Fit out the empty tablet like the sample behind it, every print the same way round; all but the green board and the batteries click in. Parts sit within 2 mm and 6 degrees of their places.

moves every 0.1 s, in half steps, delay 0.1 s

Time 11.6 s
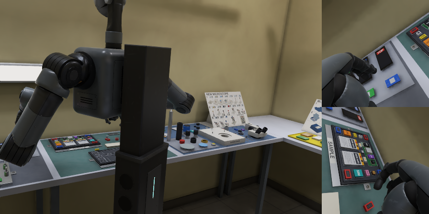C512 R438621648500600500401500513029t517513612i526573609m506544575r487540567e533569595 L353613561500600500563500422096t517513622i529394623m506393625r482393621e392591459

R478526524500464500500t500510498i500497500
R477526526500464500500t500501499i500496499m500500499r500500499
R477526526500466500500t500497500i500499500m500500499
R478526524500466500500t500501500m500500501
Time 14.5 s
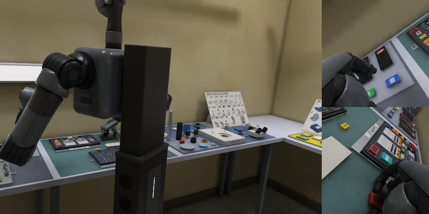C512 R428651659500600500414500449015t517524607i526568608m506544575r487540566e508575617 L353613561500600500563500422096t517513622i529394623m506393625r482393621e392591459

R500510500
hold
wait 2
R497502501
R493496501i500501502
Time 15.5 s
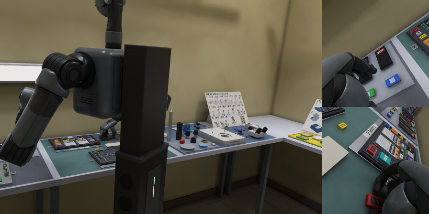C512 R426651659500600501414500449014t517524607i526567609m506544575r487540566e507575617 L353613560500600500563500422096t517513622i529394623m506393625r482393621e392591459

hold
hold
R503500499i500503502
R503494499t500502500i500499501
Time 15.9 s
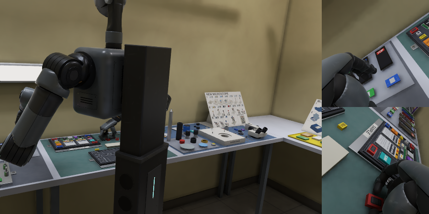C512 R427650659500600500414500449015t517525607i526568609m506544575r487540566e507575617 L353613561500600500563500422096t517513622i529394623m506393625r482393621e392591459

Rt500505500i500495500
hold
R500498500i500494499
Rt500502500i500495500
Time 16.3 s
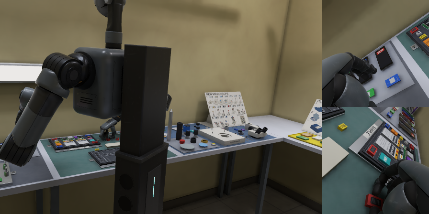C512 R427650659500600500414500449007t517529607i525562609m506544575r487540566e507575617 L353613561500600500563500422096t517513622i529394623m506393625r482393621e392591459

Ri500495500
Rt500498500i500500499
Rt500501499i500498498m500500499
Rt501504498i500496498m500500497r500500497
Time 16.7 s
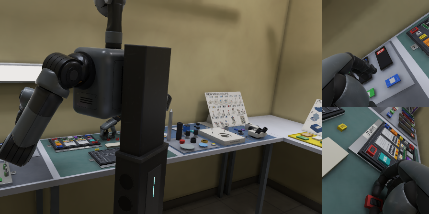C512 R427650659500600500414500449007t517529607i525560608m506544575r487540566e507575617 L353613561500600500563500422096t517513622i529394623m506393625r482393621e392591459

Rt501506498i500495498
Rm500500497r500500497
R500494500t501507498i500493497m500500497r500500497
R500486500m500500497r500500497
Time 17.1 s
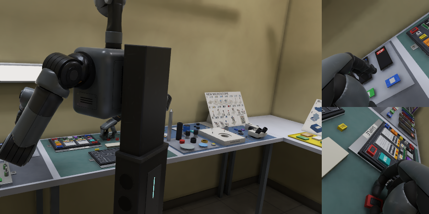C512 R427649659500600500414500449005t517530607i525559609m506544571r487540562e508575617 L353613561500600500563500422096t517513622i529394623m506393625r482393621e392591459

R499476502m500500497r500500497
R497472505m500500497r500500497
R497470505
R496472503m500500497r500501498
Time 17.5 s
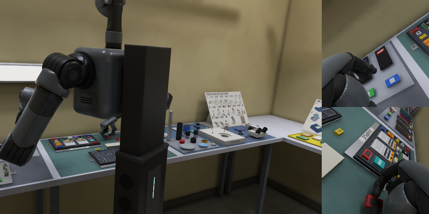C512 R426644660500600501414500449005t517530607i525559609m506544567r487540559e509573618 L353613561500600500563500422096t517513622i529394623m506393625r482393621e392591459

R499484502
R499494502m500500497r500501499
hold
R500500500m500501498r500501499
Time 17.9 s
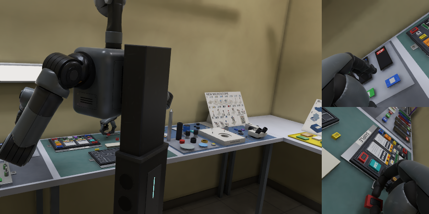C512 R426642661500600500414500449005t517530607i525559609m506544564r487541557e509572618 L353613561500600500563500422096t517513622i529394623m506393625r482393621e392591459

R499498497
R499484486500492500500
R497470471500482500500
R495466459500472500500
R491468452500466500500
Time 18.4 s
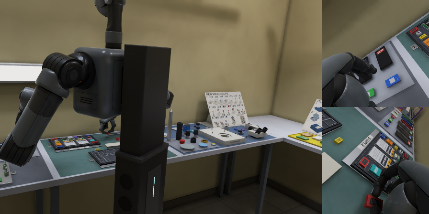C512 R426637656500600501419500442005t517530607i525559609m506545563r487542557e511570619 L353613561500600500563500422096t517513622i529394623m506393625r482393621e392591459

R490476451500464500500
R487486452500464500500
R487494452500462500500
R488498450498462499500
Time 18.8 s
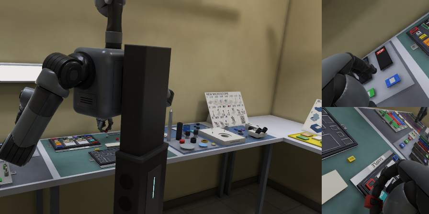C512 R423633646499600501437501422005t517530607i525559609m506545563r487542557e509569621 L353613561500600500563500422096t517513622i529394623m506393625r482393621e392591459

R489500449498464499500
R488498446500464500500
R490500442500462500500
R494500440500462500500
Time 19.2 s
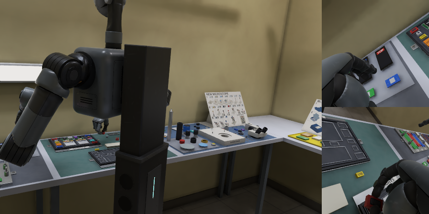C512 R421633634499600501462501408005t517530607i525559609m506545563r487542557e506570622 L353613561500600500563500422096t517513622i529394623m506393625r482393621e392591459

R495500438500464500500
R496500436500464500500
R500500432500464500500
R501502430500464500500
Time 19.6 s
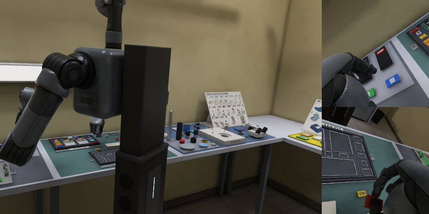C512 R420633620499600502489501401005t517530607i525559609m506545563r487542557e504570623 L353613561500600500563500422096t517513622i529394623m506393625r482393621e392591459

R501506430500462500500
R504512429500464500500
R505524432500466500500
R502532437500470500500
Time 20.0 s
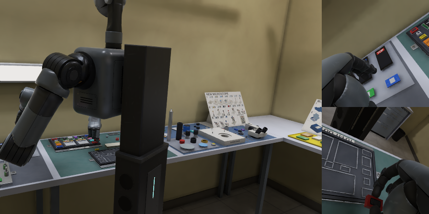C512 R421635605499600502516502401005t517530607i525559609m506545563r487542557e500573623 L353613561500600500563500422096t517513622i529394623m506393625r482393621e392591459

R500536453500480500500
R500532470500488500500
R501520485
hold
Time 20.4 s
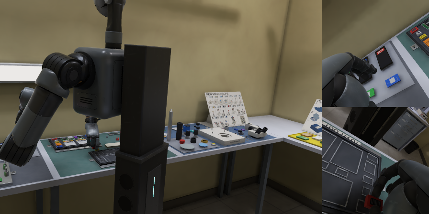C512 R421642596499600502530502405005t517530607i525559609m506545563r487542557e497576621 L353613561500600500563500422096t517513622i529394623m506393625r482393621e392591459

hold
hold
R500512504499500502500
R502524510
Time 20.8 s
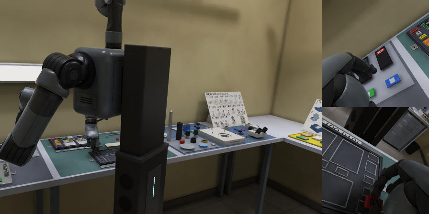C512 R421643596498600502530502405005t517530607i525559609m506545563r487542557e497576621 L353613561500600500563500422096t517513622i529394623m506393625r482393621e392591459

R502522505
R500512500
R501506498
R500506500
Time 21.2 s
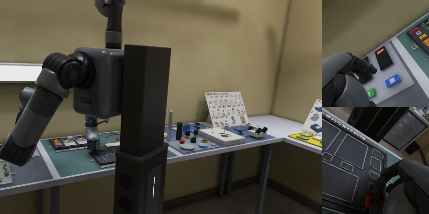C512 R422647597498600501530502405005t517530607i525559609m506545563r487542557e497577620 L353613561500600500563500422096t517513622i529394623m506393625r482393621e392591459

hold
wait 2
Rt500503499i500496498
Rt500499500i500499500
Ri500501500
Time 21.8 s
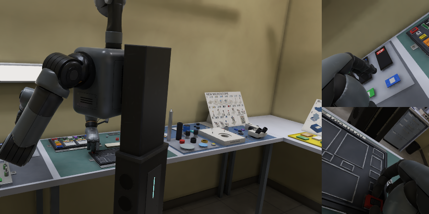C512 R422647597498600501530502405006t517530607i525559609m506545563r487542557e497577620 L353613561500600500563500422096t517513622i529394623m506393625r482393621e392591459

Rt500498500i500502500
Rt500497500i500503500
Rt500497500i500503500
Rt500497501i500503500
Rt500497501
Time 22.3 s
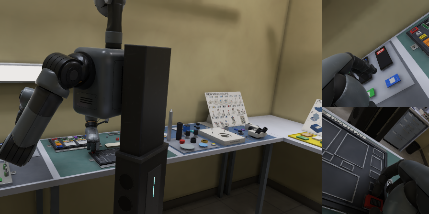C512 R422647597498600502530502405010t517527606i525563609m506545563r487542557e497577620 L353613561500600500563500422096t517513622i529394623m506393625r482393621e392591459

R501492503500502500500
R502480508500506500500
R507468520499512502500t500501500i500501500m500499504r500499503
R515460535499520502500t500502500m500500506r500499505
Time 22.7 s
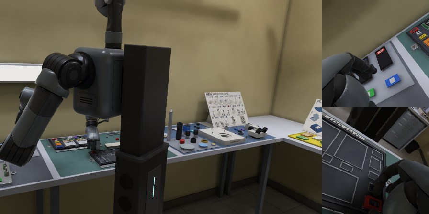C512 R422644598498600502527502404013t517525607i526564609m506545563r487542557e499575621 L353613561500600500563500422096t517513622i529394623m506393625r482393621e392591459

R519458549500528500500t500497500i501506500m500500506r500500506
R523460558498534499500m500500506r500499506
R526464562497536501500m500500505r500499505
R525468563499536502500m500499504e548474491
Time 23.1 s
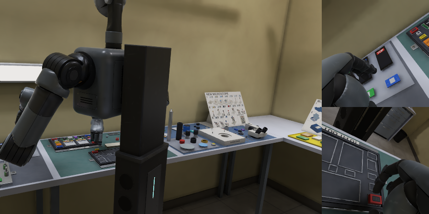C512 R426636609497600501505501400018t517523607i526570609m506544571r487540564e509568622 L353613561500600500563500422096t517513622i529394623m506393625r482393621e392591459

R528470563500538500500e542478489
R528470563500538500500
R528472563500536500500m500500501
R529474561500536500500
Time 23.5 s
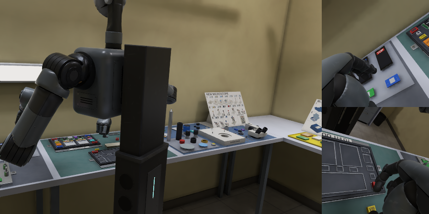C512 R432629623497600502477501403018t517522607i526570609m506543574r487540566e518563619 L353613561500600500563500422096t517513622i529394623m506393625r482393621e392592459

R530476562499538502500
R531478560499536502500
R532478558500536500500
R532478558500538500500
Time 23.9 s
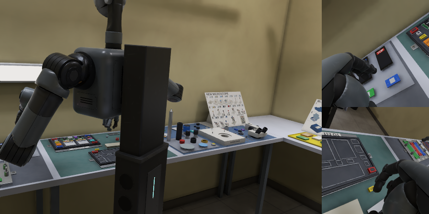C512 R438624637496600501451499413018t517522607i526570609m506544575r487540566e525560616 L353613561500600500563500422096t517513622i529394623m506393625r482393621e392592459

R535480557500538500500
R536482556500536500500
R537482554500536500500
R540482553500536500500
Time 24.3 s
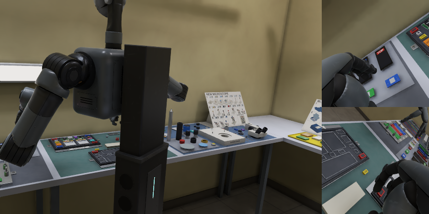C512 R446619649497600502429499430018t517522607i526570609m506544575r487540566e530559611 L353613561500600500563500422096t517513622i529394623m506393625r482393621e392592459

R543484550500538500500
R544486549502538501500
R547488548502536501500
R551490545500536500500
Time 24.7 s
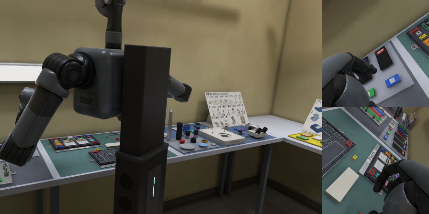C512 R455616660497600503412498453018t517522607i526570609m506544575r487540566e534559606 L353613561500600500563500422096t517513622i529394623m506393625r482393621e392592459

R552492544500536500500
R553494542500536500500
R557498542500538500500e516494479
R557500542500538500500
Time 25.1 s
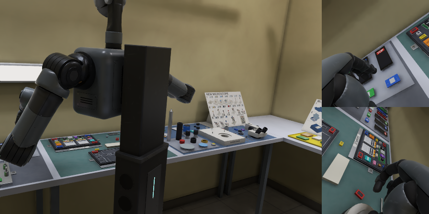C512 R467614670497600503402498479018t517522607i526570609m506544575r487540566e537558601 L353613561500600500563500422096t517513622i529394623m506393625r482393621e392592459

R557504542500538500500
R555506541501536498500
R555508541501536498500
R554510543500536500500
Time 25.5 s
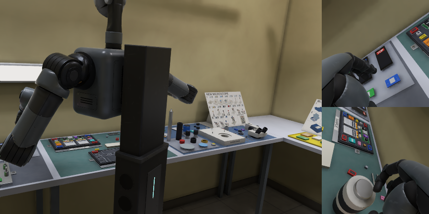C512 R479615680498600503400498507018t517522607i526570609m506544575r487540566e539559598 L353613561500600500563500422096t517513622i529394623m506393625r482393621e392592459

R552514544500538500500
R548516546498538499500
R546516550498536499500
R543516550500536500500
